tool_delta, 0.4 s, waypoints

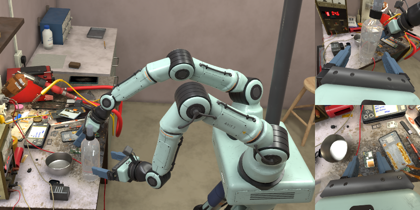R -245 936 1215, -56 83 -2, -3 0 100, 52. L -117 892 1027, -82 26 51, 53 0 85, 94. Camera 1758, 4 53 85, 100 -8 0

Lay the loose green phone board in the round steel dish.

R477499542 L506501576
